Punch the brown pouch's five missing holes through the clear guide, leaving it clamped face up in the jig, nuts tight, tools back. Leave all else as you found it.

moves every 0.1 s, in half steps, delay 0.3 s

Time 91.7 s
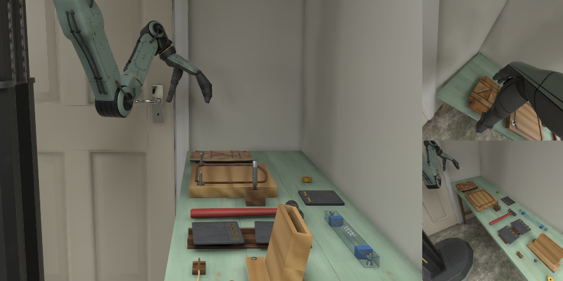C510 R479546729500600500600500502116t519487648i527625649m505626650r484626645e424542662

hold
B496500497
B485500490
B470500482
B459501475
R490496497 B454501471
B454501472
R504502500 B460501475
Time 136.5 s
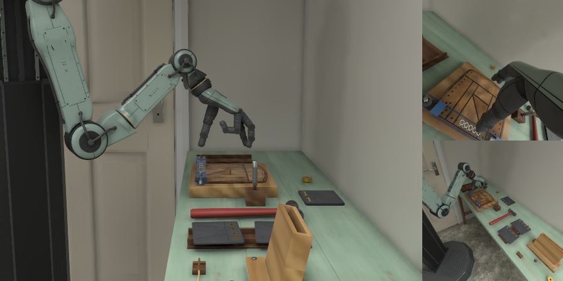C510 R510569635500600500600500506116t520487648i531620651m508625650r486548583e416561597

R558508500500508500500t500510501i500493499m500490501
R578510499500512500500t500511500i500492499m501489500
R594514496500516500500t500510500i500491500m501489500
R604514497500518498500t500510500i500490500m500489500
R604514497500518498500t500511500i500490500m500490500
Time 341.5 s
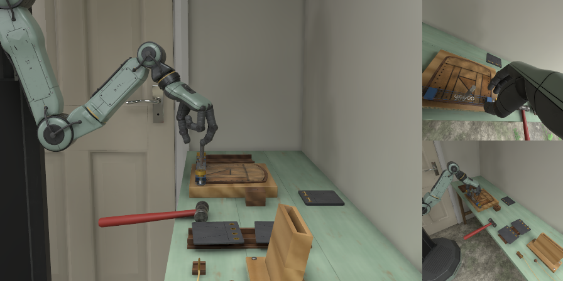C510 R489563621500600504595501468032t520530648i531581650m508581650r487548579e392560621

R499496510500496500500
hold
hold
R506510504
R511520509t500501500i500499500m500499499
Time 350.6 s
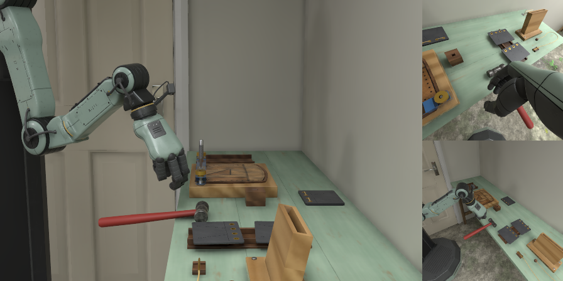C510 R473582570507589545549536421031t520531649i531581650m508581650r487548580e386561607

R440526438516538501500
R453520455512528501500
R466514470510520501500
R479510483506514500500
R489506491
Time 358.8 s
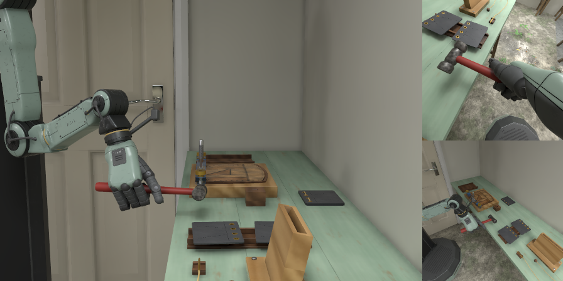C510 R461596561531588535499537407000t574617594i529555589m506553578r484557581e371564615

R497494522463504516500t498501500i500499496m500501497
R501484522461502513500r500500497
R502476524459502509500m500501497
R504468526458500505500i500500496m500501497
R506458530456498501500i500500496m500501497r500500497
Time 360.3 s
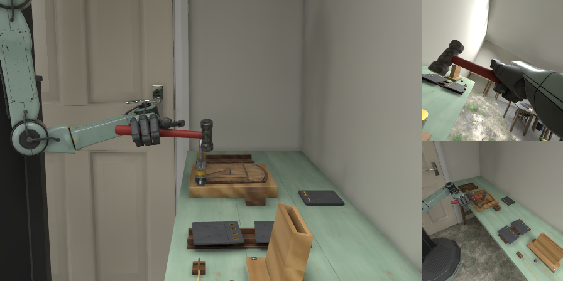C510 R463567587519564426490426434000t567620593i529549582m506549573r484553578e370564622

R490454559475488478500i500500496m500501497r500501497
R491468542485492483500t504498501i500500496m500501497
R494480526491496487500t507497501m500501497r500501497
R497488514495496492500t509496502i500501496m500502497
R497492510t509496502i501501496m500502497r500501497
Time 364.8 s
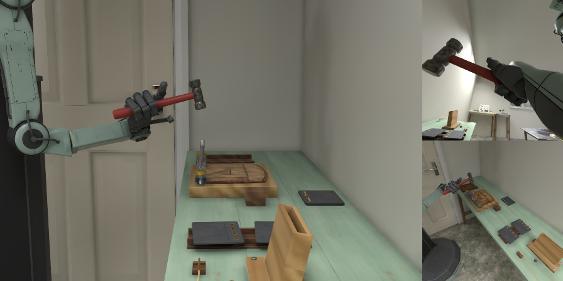C510 R461548610542523412476409465000t579614595i529544573m506547565r484547570e369564623

hold
R500498502502500496500
hold
hold
R498496500
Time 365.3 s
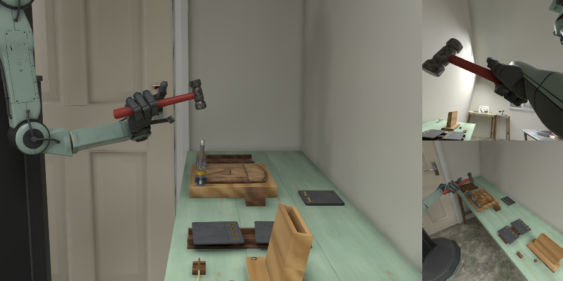C510 R462548610541522412476409466000t579614595i529544573m506547565r484547570e369564623

R498494500500500498500
R500492500494500500500
R507536492491492517500
R519634481493480550500
R526690476496476566500
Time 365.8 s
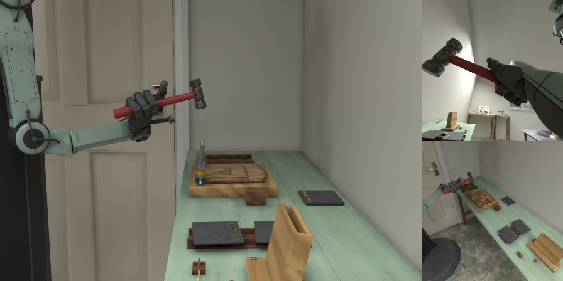C510 R462547610541521411476409467000t579614595i529544573m506547565r484547570e369564623

R503552492501494516500
R481388511504516464500r499507493
R487342519501524452500
R491404515500516470500r500502497
R496516498497500508500r500502497
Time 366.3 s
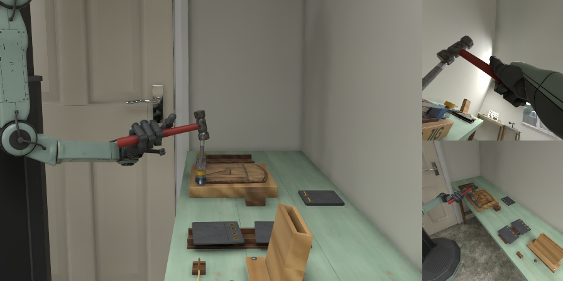C510 R464568608546528416501405469000t578617591i530547575m507546565r484544571e363564619

R511632481495484548500t500500501
R528690474496476566500
R507552492499494518500
R481386513502516464500r499506494
R487340521501524452500
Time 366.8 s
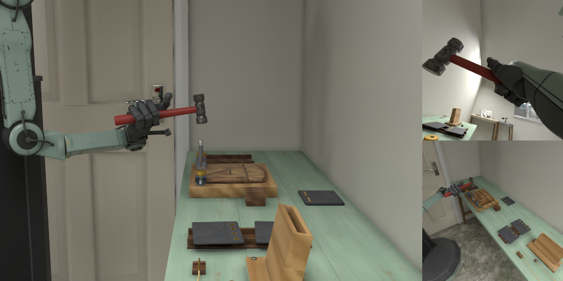C510 R464560609543525413496404471000t580614595i529544573m506546565r484547568e365564620

R489402513500516470500
R496516496498500506500r500502497
R513634481495484548500
R528688474494476566500
R509552493499492516500r500502497
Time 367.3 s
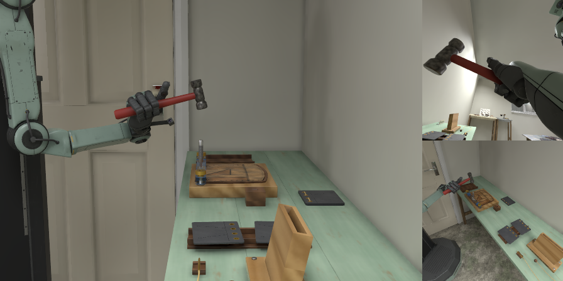C510 R463547610542519411478407469000t579615595i529544573m506546565r484546567e369564623

R481388515504516462500r499507494
R485340521501524452500m500503500
R491402513500514470500
R496512498497500508500r500502497
R511630481495484548500
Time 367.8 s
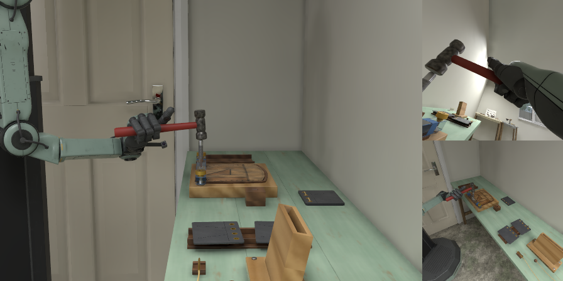C510 R463559609545524414491405469000t579615595i529544574m506546564r484545565e365564620

R528688474494476566500
R506552494499494516500
R483386517504516462500r499507494
R486338523501524452500
R491400513500514470500
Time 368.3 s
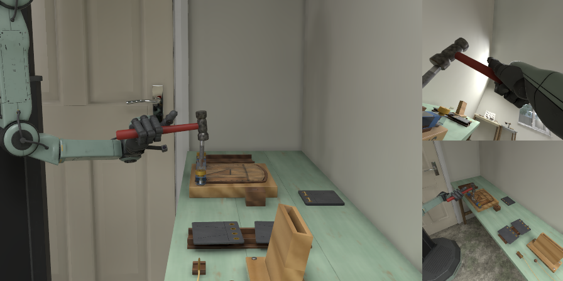C510 R465566608544526414502404472000t579616594i529546574m507546564r484544565e363564619

R496514494498498506500
R511632479495484546500
R528688474494476566500
R509550493499492518500
R483384519504516462500r499506495
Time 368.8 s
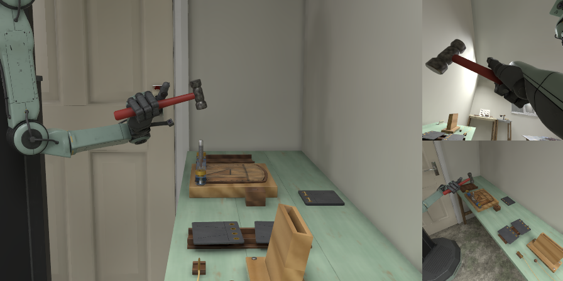C510 R463551610542521412483406470000t579615595i529544573m507546564r484545563e367564622

R484338525501524450500
R491402515500514468500
R496514496498500506500
R511630479495484548500r500502497
R528690474496476566500
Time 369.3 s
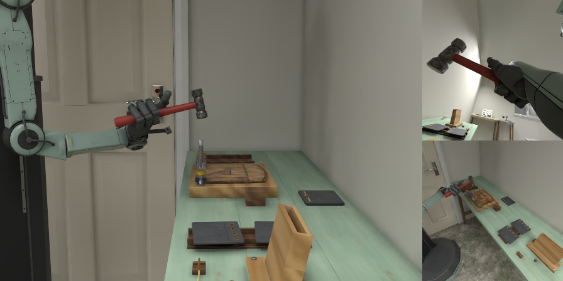C510 R463554609544522413485406469000t579615595i529544574m507545564r484544561e367564622

R509554493501492516500
R483380519502516462500r499506496
R484332525499524450500
R489402515502514468500t499500500
R496514498498500506500t500499501
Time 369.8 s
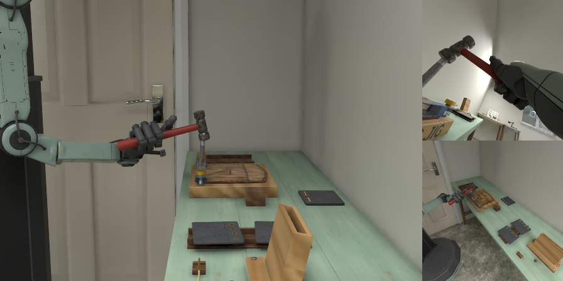C510 R464569607546529416502405469000t578618592i530547576m507545565r485542558e363564619

R513632481495484546500
R528688474496476566500
R509550493499492516500
R483382519503516460500
R484336525501524450500t502497503
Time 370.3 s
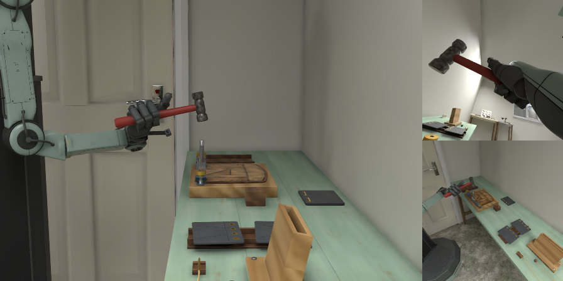C510 R464561608543525413496404471000t578615595i529544574m507545564r485544558e365564620

R489400515502514470500t500500501
R492466501t501499500
hold
R500496498498500496500
hold
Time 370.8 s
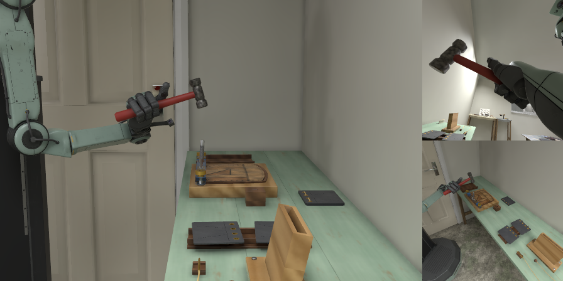C510 R463547610542520411479407469000t579615595i529544574m507545564r485544557e368564623

hold
hold
hold
R496496500
R496496500
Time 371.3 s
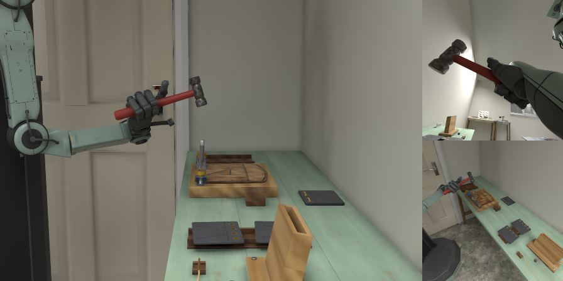C510 R462546610541518411478407471000t578615595i529544574m507545564r485544557e368564623

hold
hold
R501504490506502500500
R506512476510504505500
R511524461515506511500
